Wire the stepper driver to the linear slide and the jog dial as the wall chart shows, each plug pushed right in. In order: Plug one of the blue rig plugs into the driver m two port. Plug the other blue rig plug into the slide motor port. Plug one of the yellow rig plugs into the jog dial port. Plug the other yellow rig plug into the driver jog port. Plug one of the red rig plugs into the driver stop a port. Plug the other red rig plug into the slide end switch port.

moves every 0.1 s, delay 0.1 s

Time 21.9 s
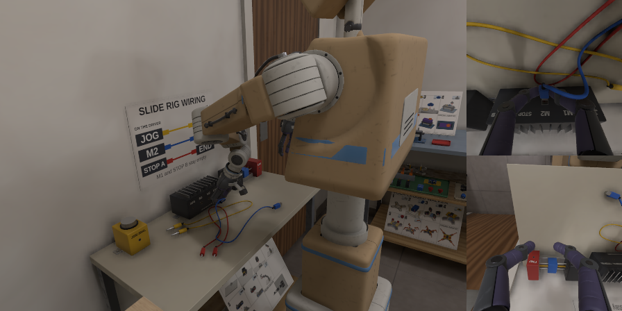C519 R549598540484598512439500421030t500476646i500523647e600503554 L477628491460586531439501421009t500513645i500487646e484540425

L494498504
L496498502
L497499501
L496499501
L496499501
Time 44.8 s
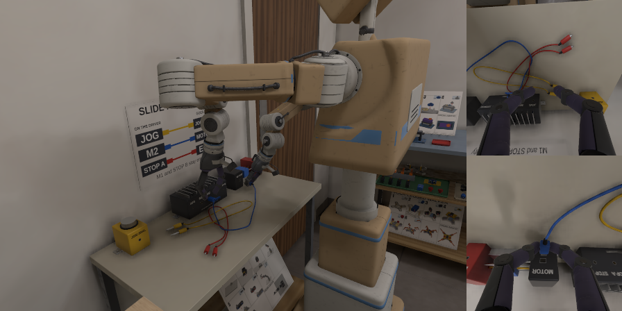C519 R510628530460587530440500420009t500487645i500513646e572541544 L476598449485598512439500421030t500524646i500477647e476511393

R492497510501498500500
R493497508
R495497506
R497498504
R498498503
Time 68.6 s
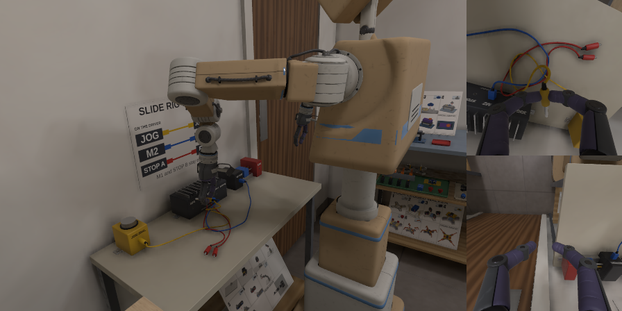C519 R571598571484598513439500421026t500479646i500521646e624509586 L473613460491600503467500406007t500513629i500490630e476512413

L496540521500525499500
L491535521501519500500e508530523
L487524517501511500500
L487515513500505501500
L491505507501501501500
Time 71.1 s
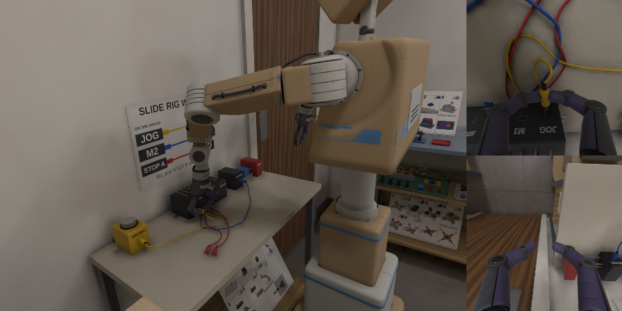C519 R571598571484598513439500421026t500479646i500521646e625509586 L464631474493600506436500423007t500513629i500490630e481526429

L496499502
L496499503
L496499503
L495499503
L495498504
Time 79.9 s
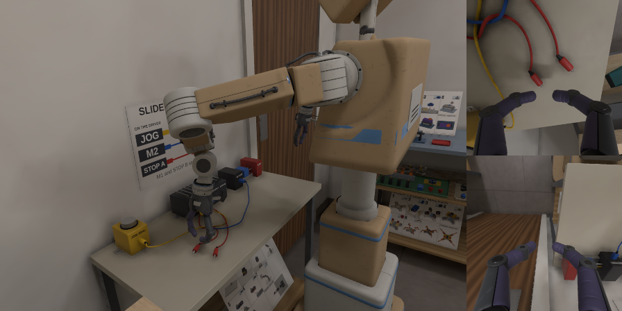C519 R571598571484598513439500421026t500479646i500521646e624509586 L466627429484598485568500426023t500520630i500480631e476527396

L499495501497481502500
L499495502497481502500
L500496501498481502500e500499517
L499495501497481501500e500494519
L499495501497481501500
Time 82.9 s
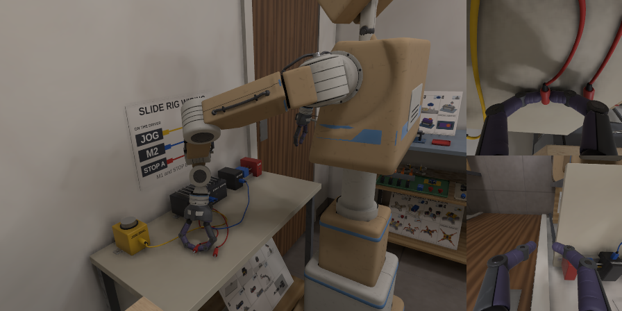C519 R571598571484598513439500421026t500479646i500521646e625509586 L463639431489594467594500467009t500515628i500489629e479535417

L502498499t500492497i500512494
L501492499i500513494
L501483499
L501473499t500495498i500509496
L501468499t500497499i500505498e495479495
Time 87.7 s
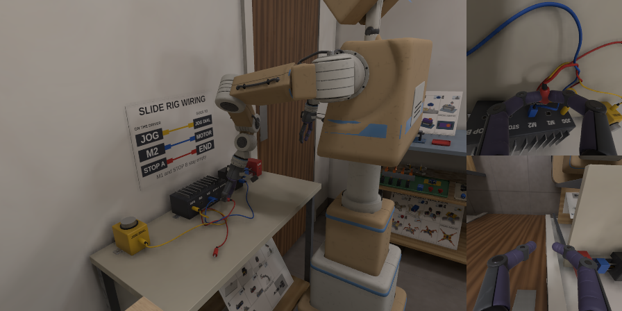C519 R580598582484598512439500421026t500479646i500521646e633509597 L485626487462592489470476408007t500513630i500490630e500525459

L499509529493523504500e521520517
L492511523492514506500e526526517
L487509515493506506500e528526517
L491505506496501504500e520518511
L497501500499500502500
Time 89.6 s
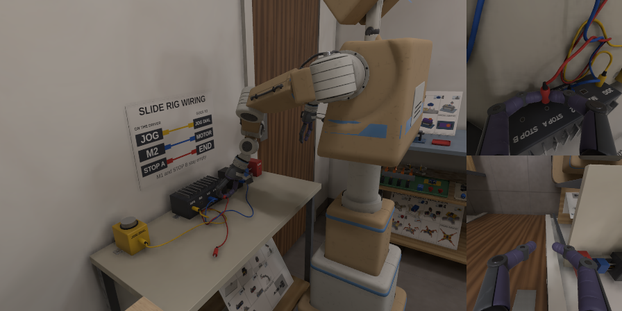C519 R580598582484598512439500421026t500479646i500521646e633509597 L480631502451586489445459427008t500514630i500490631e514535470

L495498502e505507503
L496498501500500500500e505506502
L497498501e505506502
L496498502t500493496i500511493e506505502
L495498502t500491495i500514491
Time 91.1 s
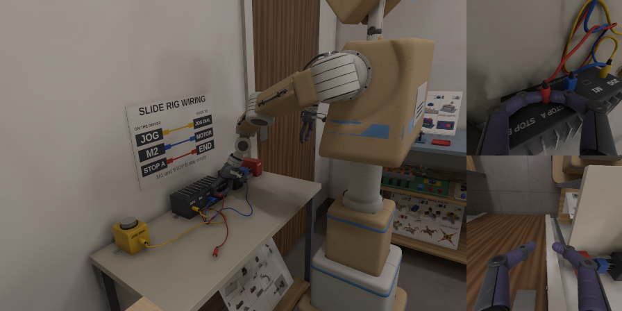C519 R580598582484598512439500421026t500479646i500521646e633509597 L476631506452587488445459427007t500514629i500490630e520540472

L503498496
hold
hold
L500498498t500489494i500516490
L499498499t500496498i500506497
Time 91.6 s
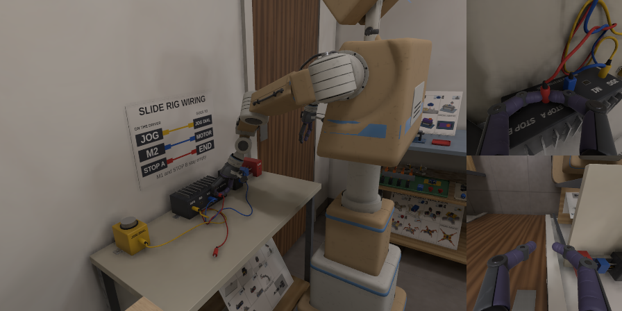C519 R580598582484598512439500421026t500479646i500521646e633509597 L476631506451586489445459427007t500514630i500490630e516538470

Lt500501500i500499500
Lt500503500i500497500
Lt500505500i500495500
L500499498t500509501i500489500
Lt500506500i500491500
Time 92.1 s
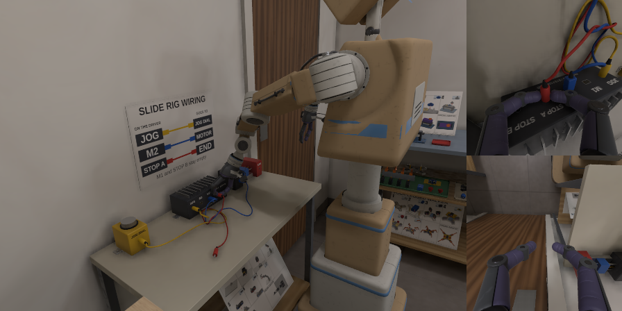C519 R580598582484598512439500421026t500479646i500521646e633509597 L476631506451587489445459427013t500517630i500487630e517538471

L502496497t500502500
L507487498i500499500
L512478498500499500500t500497500i500502500
L513475490500492498500i500502500
L511478481501483496500
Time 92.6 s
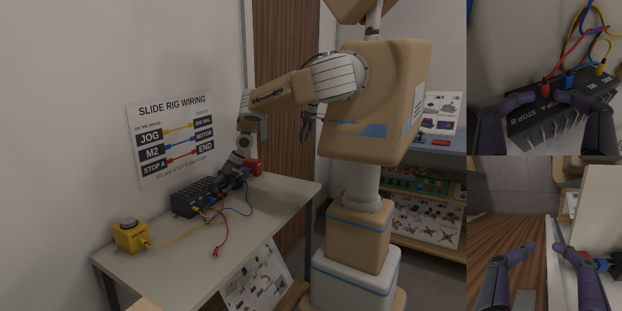C519 R580598582484598512439500421026t500479646i500521646e633509597 L478626506451586489445459427026t500522630i500479630e515535470

L505486471503476495500
L501493465503472495500e485490489
L498497461504469494500e482487488
L497498461504469494500e481485485
L498498461505469495500e478487480
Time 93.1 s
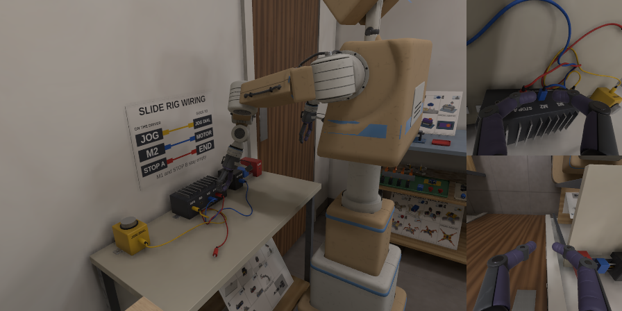C519 R580598582484598512439500421026t500479646i500521646e633509597 L481620492465591477476467409023t500520630i500481630e506529465

L498498460505469496500e477486475
L498498460506469496500e476486472
L497499460506469496500e476490466
L498499460506470497500e478491462
L499500461506470498500
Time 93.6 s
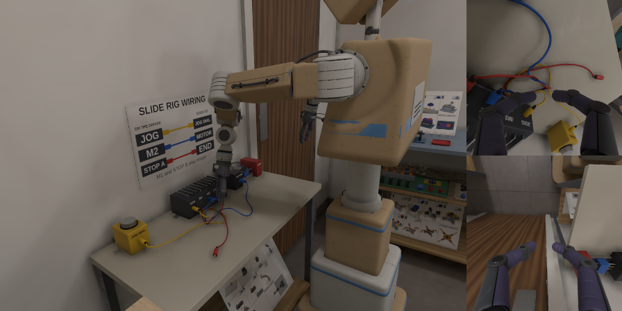C519 R580598582484598512439500421026t500479646i500521646e633509597 L480620473486595473526477406023t500520630i500481630e493521450

L499500461507470499500
L499501460507470499500
L498500461507471500500
L499500461507471501500
L499501461506471502500
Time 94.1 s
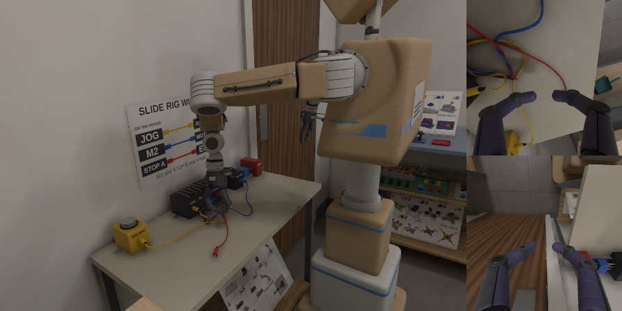C519 R580598582484598512439500421026t500479646i500521646e634509597 L479621454499598481571487431023t500520630i500481630e484521424

L499501461506470503500
L499501462506471503500
L500501465505474504500
L500500472504479503500
L500500479503484503500
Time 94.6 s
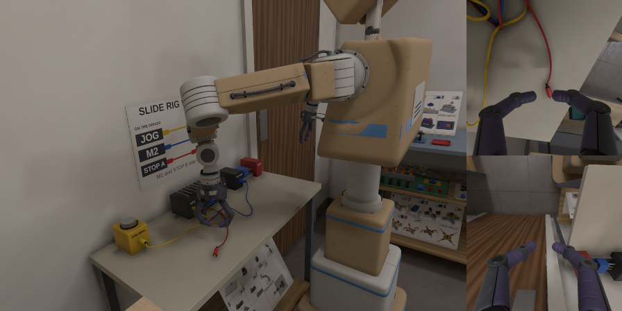C519 R580598582484598512439500421026t500479646i500521646e633509597 L479622435501600492596497474023t500520630i500481630e485522397

L500499489501491501500
hold
L501499500500500500500
hold
hold
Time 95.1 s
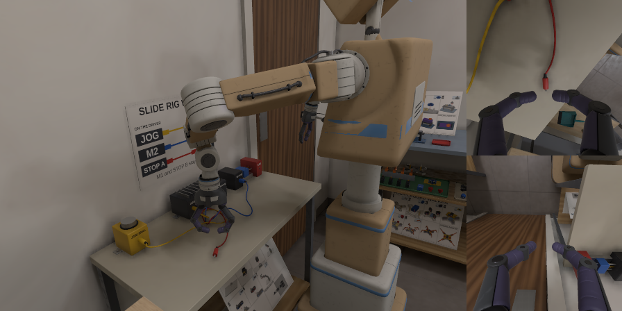C519 R579598582484598512439500421026t500479646i500521646e633509597 L478622429500600495599500489023t500520630i500481630e488522390

L502498499
hold
hold
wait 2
L501499501
hold
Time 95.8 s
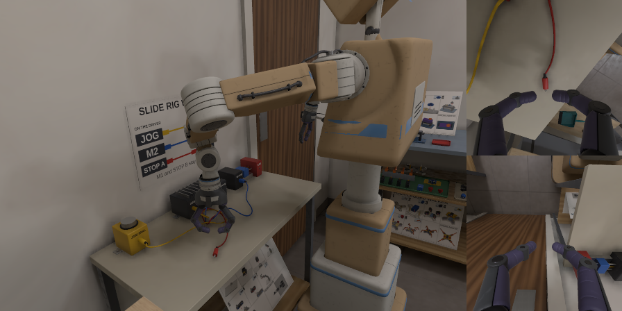C519 R579598582484598512439500421026t500479646i500521646e633509597 L479622429500600495599500489023t500520630i500481630e488522389

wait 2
Rt500497501i500503501 L502498500
Rt500485505i500515504
Rt500469505i500533504
Rt500456500i500541501
Rt500464496i500538496
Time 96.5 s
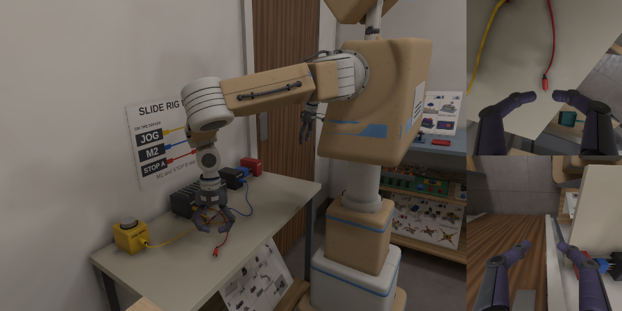C519 R579598582484598512439500421057t500462651i500536650e633509597 L479622429500600495599500489023t500520630i500481630e487522390

hold
Rt500491497
hold
hold
Rt500512500i500488500 L501509494500499500500
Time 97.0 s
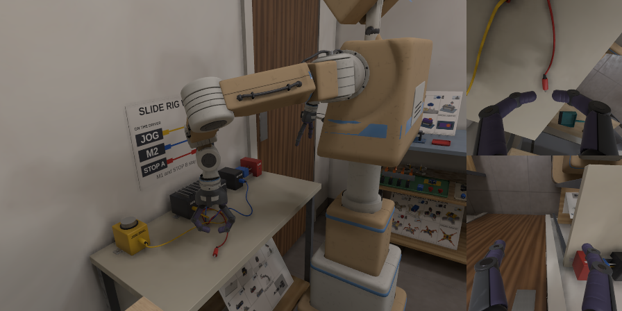C519 R579598582484598512439500421126t500425646i500573647e633509597 L479622429500600495599500489023t500520630i500481630e487522390

Rt500513500i500488500 L501521488
Rt500511499i500489499 L501530486500498500500
Rt500507499i500490499 L501532488t500496500i500505500
Rt500506500i500489500 L501527493
Rt500506500i500488500 L501519497i500505500
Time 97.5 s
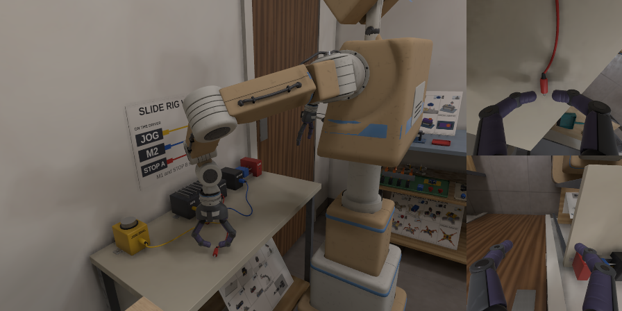C519 R579598582484598512439500421102t500440646i500558647e633509597 L479634425500600494600499491021t500519630i500482631e488527390

Rt500506500i500488498 L501509499t500497500i500505500
Rt500507500i500488493 Lt500497500i500505500
Rt500508500i500487487 L502499500t500497500i500505500
Rt500508499i500488486 Lt500499498i500504497
Rt500508496i500489491 Lt500496496i500510494
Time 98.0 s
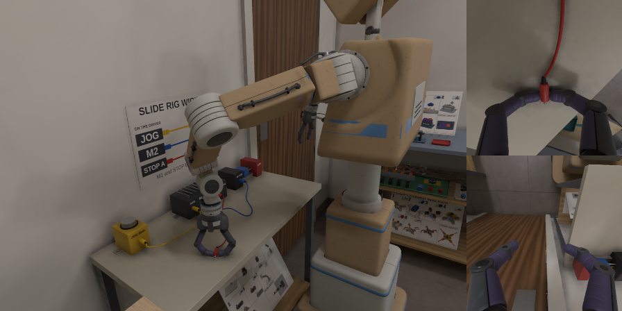C519 R580598582484598512439500421071t500451646i500538640e633509597 L479639424500600495600500491011t500515630i500487631e489530391

Rt500508492i500489496 Lt500492494i500514491
Rt500509489i500494499 Li500512493
Rt500512489i500495500 L501497500t500491496i500513493
Rt500510492i500496500 L501492500e498494501
Rt500508496 L501486500e498491499
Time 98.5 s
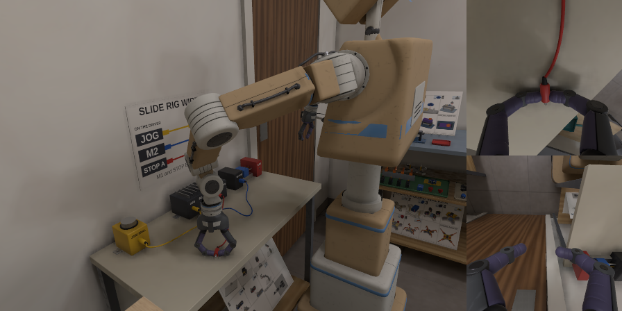C519 R579598582484598512439500421042t500466634i500524631e633509597 L479639424500600495600500491008t500514629i500489629e489530391

Rt500505499 L501479500e499489496
Rt500505500 L501475499e500488494
Rt500505500 L501475499
L501477499
L501485500
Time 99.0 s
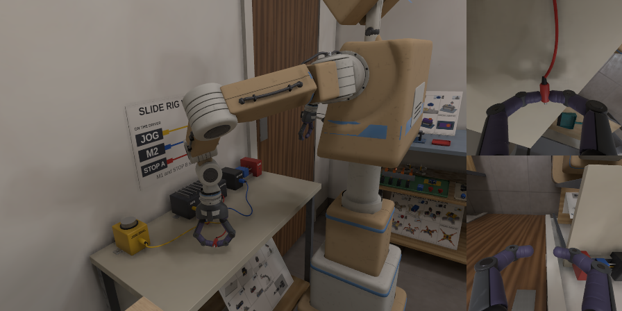C519 R579598582484598512439500421028t500477630i500521631e633509597 L479630424500600495600500491008t500514629i500489629e489525387

hold
hold
hold
hold
hold
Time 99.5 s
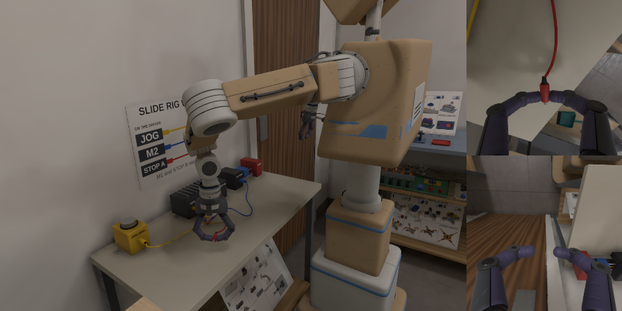C519 R579598582484598512439500421026t500478630i500521631e633509597 L479626424500600495600500491008t500514629i500489629e489523386

hold
R502499500
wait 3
L505498508500504502500t500488493i500519489
L510497517501508504500t500487492i500520487
L515496526501513506500t500486492i500521487
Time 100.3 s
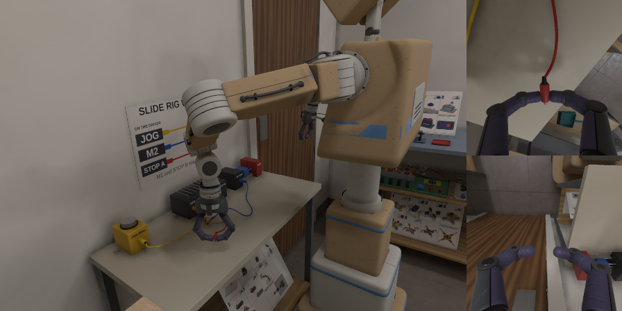C519 R580598582484598512439500421026t500478630i500521631e634509597 L479626425499600495599501489008t500514629i500489629e489523387

L517496531502516507500
L518496533502517507500
L519496535503517507500
L520496535504517507500e494502530
L520496534504517507500
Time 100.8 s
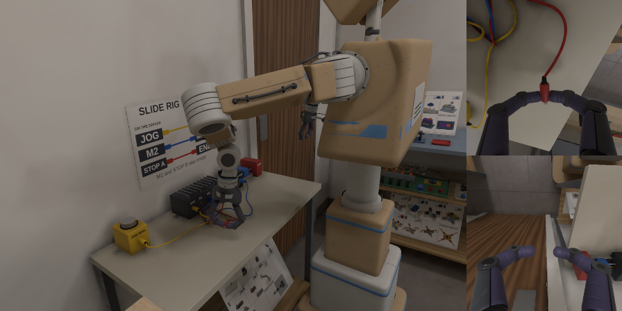C519 R580598582484598512439500421026t500478630i500521631e634509597 L487625441486599500592513463007t500513629i500490630e486525398

L519495534504518507500
L519496534505518507500
L518496533505517506500
L518496533505517506500
L518496533506517506500
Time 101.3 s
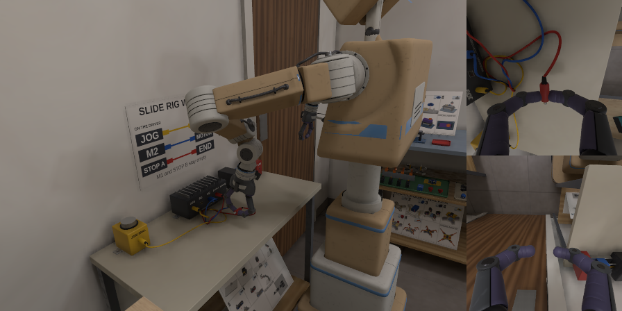C519 R580598582484598512439500421026t500478630i500521631e634509597 L496623460476596513574527438007t500513629i500490630e484528413

R500499498500500501500t500499500i500501500 L518496533506518505500e503504521
R494500491498498504500 L518496533507517504500
R488501482495496507500 L518495534507517504500
R481503472493494511500 L518496533507518504500
R476504467491494514500 L517496533508518504500
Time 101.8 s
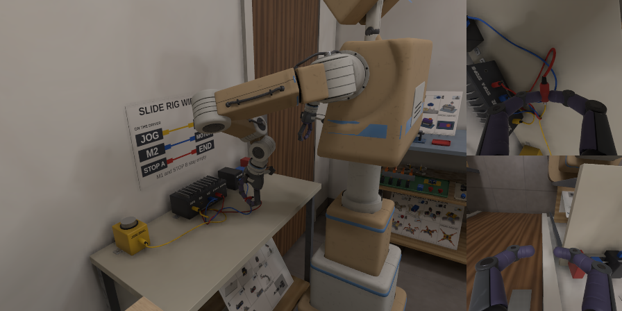C519 R577599579479597509441495419028t500478630i500522631e634510597 L505622478475592531549540422007t500513629i500490630e486531424

R473505463490493515500 L517496533508518503500e503506504
R472504462489493515500 L517495533508518503500e502504505
R472504462488494515500 L517496533508517502500e502505503
R472505462488494515500 L517496533509517501500e502506501
R471505461487494515500 L517495533509518500500
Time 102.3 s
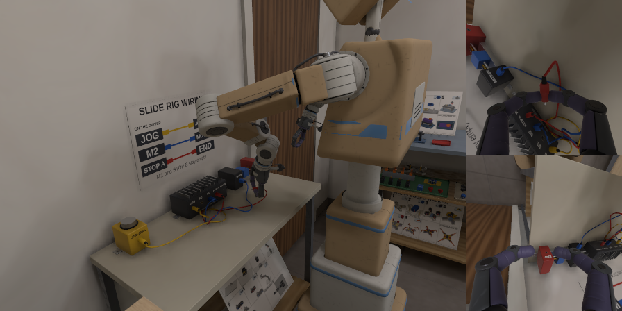C519 R563602560457589488455467417028t500477630i500522631e636519597 L513620496482585549520552417007t500513629i500490630e487535428

R470506460486494514500 L517495533509518500500
R470506460485495514500e491527494 L516496534509518500500
R470506461486496513500 L516496532509518500500
R469509463487496512500 L516496532508517499500
R470512465488497509500 L515496530508516498500e505502515
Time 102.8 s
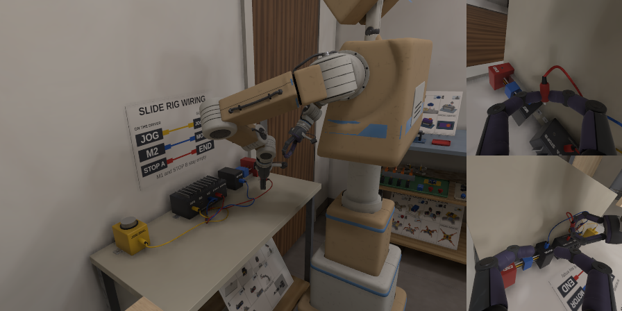C519 R548605542441574466471442424028t500477630i500522631e631533594 L521619513497578563497562422007t500513629i500490630e489537431

R474513472492498506500 L512497525506514498500
R480513480 L509497518505511499500
R489508489 L505497509
L502498502
hold
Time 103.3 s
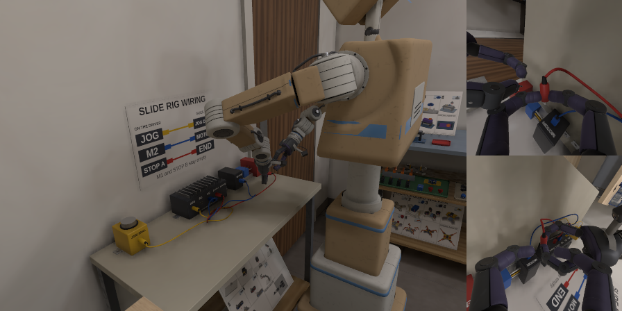C519 R535612527436562454481429432028t500477630i500522631e622544588 L528618527514571569480571432007t500513629i500490630e491538437

R501499500
hold
hold
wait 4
L501499498
hold
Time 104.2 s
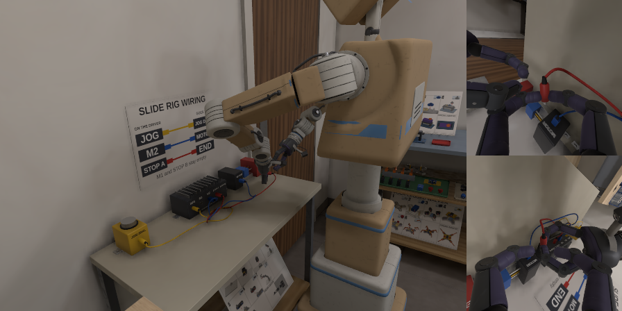C519 R535612527436561454481429432028t500477630i500522631e622544588 L528618527514571569480571432007t500513629i500490630e491538437

hold
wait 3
R500500498
R494506494500501501500
R488513490t500506500i500495500
R486514488
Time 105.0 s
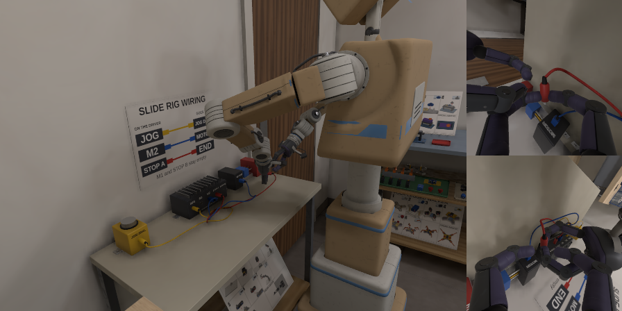C519 R533614526435561455481429432028t500478630i500522631e621545588 L528618527514571569480571432007t500513629i500490630e491538437

R487511490i500495500
R493506494t500502500i500495500
Rt500502500i500495500
Rt500503500i500495500
Rt500503500i500495500
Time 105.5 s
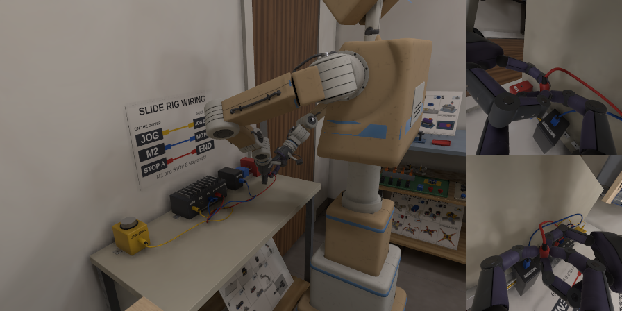C519 R528618523435561455481429432014t500484630i500514631e616550583 L528618526514571569480571432007t500513629i500490630e491538437

Rt500504500i500500499
Rt500502498i500495497
Rt500507495i500486492
Rt500511491i500479486
Rt500512491i500478485 Li500521485
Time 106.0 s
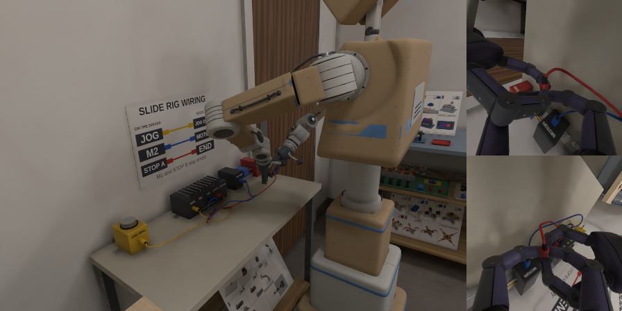C519 R528618523435561455481429432009t500487630i500512630e616550583 L528618527515571569480571432007t500513629i500489630e491539437

Rt500513492i500478486
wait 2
L500498499t500493496i500512493
L499498498t500500499i500501500
Lt500502500i500498500
L500498499t500504500i500497500
Lt500510500i500490499
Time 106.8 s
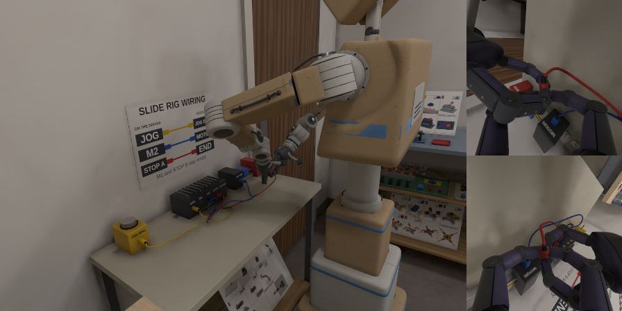C519 R528618523435561455481429432007t500487629i500511630e616550583 L528618526514571569480571432010t500514630i500487631e491538437

L499497498i500488499
L492490493t500505500i500492499
L483481485i500497500
L475476475497502501500
R501499499501501500500 L470476465493503503500e486465475
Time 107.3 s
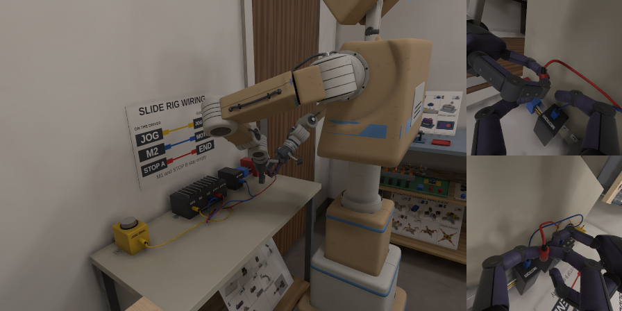C519 R529618523435561455481429432007t500487629i500511630e616550583 L525615525514571569480571432030t500524630i500477630e489535433

R502500505504502499500 L470481458488505506500e489461479
R505502513508504498500 L471486453485506508500e492461481
R506503520512506496500 L473488451483507509500e495462485
R507504523514507495500e494488504 L474489451483507510500e498465488
R508505526516508494500 L474490451483507511500
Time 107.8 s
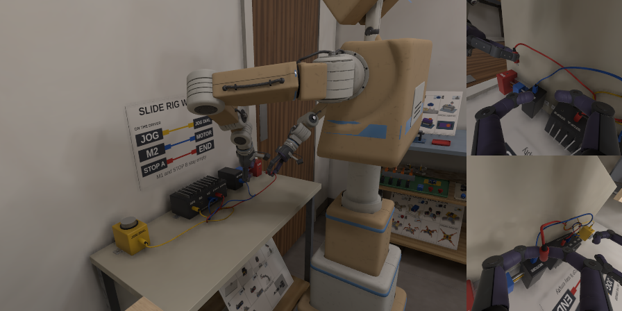C519 R529619527434565462477435428007t500487629i500511630e616548584 L510606505512582556469556423030t500523630i500477630e483517421

R508506526516508493500 L474491452483507511500
R508505527516508492500 L473490451484508512500e501483486
R508506526516508492500 L474490452484508513500
R508506526515508492500 L476491453485508513500
R508506527515508491500 L477491456486508513500e501493487
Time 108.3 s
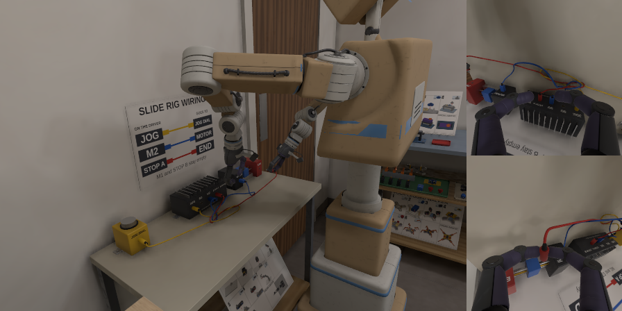C519 R533623541439579491460460417007t500487629i500511630e612543585 L496602479500595530451527417030t500523630i500477630e484505412

R507506528515509490500 L481493463489507511500
R506506528515509490500 L486495472491505508500
R502508528514508491500 L493496485495502505500
R497511529512506492500
R492512524507504494500 L501498499499500501500
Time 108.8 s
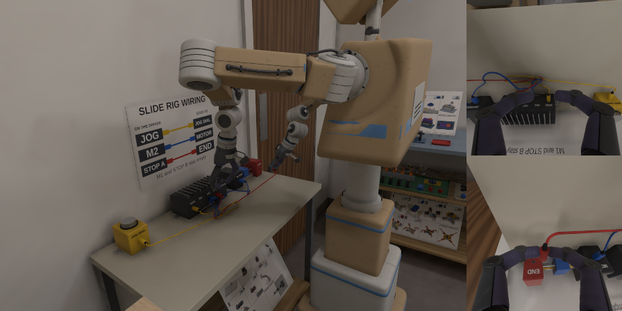C519 R536627558454586523443492418007t500487629i500511630e603542580 L486599460485598513439501421030t500523630i500477630e484503406

R489510517503502497500
R492505509
hold
hold
hold
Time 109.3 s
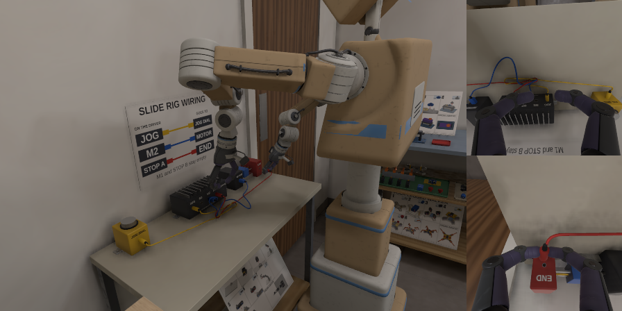C519 R532632566460587530440500420007t500487629i500511630e598544575 L485598459484598512439500421030t500523630i500477630e484503406

L502499501
hold
hold
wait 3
L502498501
hold
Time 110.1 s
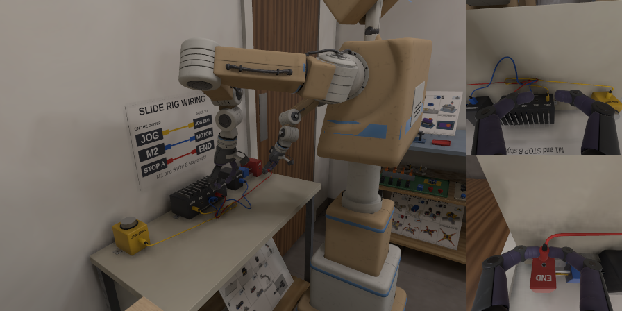C519 R532632565460587530440500420007t500487629i500511630e598544576 L486599460484598512439500421030t500523630i500477630e484503407

hold
L502498500
hold
hold
hold
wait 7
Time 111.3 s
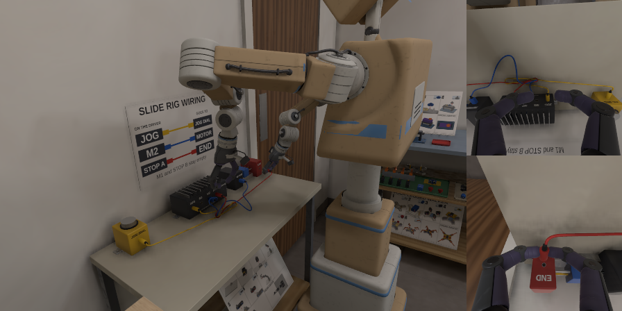C519 R532632565460587530440500420007t500487629i500511630e598544576 L486598460484598512439500421030t500523630i500477630e484503407

hold
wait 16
R497497502500499500500
R493496505499498499500e494493499
R492497506499498499500
R494498506
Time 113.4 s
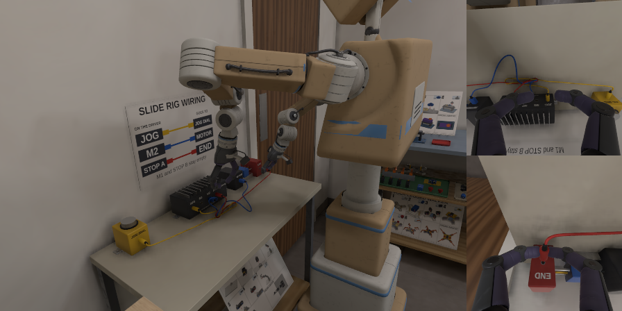C519 R529631567460587529441500419007t500487629i500511630e597543575 L486598460484598512439500421030t500523630i500477630e484503407

R496498505
R497498504
R498498503
R497498503
R496499504
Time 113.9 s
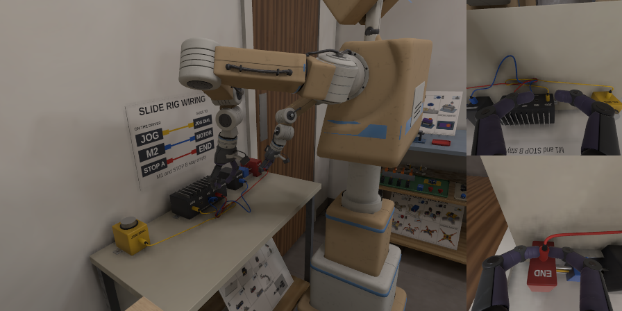C519 R527631568461587528442500419007t500487629i500511630e596542575 L486598460484598512439500421030t500523630i500477630e484503407

R496499505
R495498505
R494498506
R493497507
R493497508
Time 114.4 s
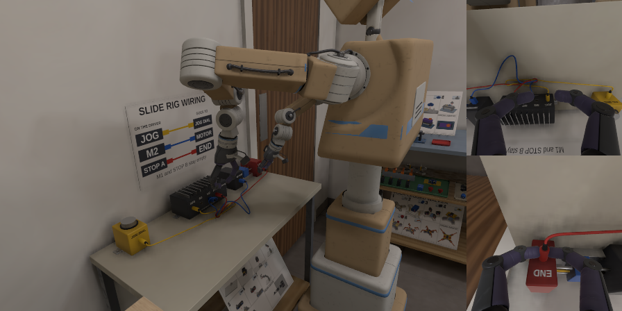C519 R526632569461587528442500419007t500488629i500511629e595542574 L486598460484598512439500421030t500523630i500477630e484503407

R495498505
hold
hold
R500497502
R504497499
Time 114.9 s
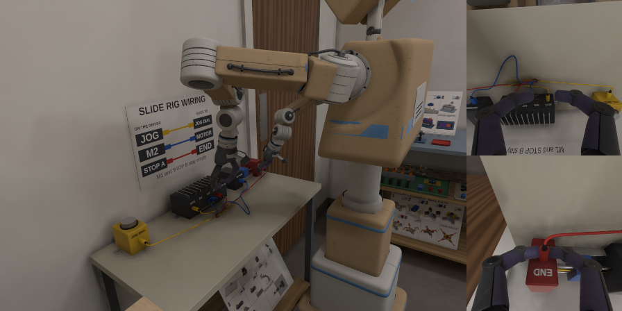C519 R525632570461587528442500419007t500487628i500511629e595542573 L486598460484598512439500421030t500523630i500477630e484503407

R504498499
hold
R503498499
hold
hold
